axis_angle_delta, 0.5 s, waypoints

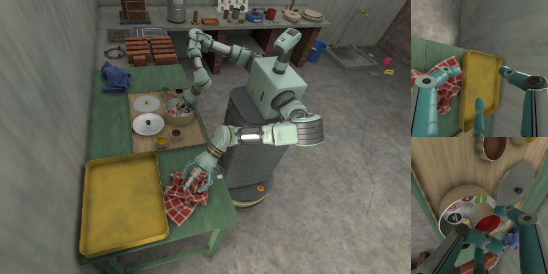R 481 -152 138, 38 -22 -90, 77 -46 44, 56, tips 0 29 102, 34 19 147, -35 19 146. L 584 420 256, 64 34 -69, 48 53 70, 80, tips 0 48 147, 42 -24 147, -42 -24 147. Base. Camera 717 820 1038, -25 -60 -76, -95 28 9

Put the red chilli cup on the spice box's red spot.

right position: 4.2 -9.3 -1.2; rotation: -0.61 -0.72 -0.33 0.3; gripper: 4.1; thumb: 0.0 0.0 0.0; index: -0.7 -0.1 -0.1; middle: 0.6 -0.1 -0.1
left position: 0.0 0.0 0.0; gripper: 8.1; thumb: 0.0 0.0 0.0; index: 0.0 0.0 0.0; middle: 0.0 0.0 0.0
base: 0.0 0.0 0.0
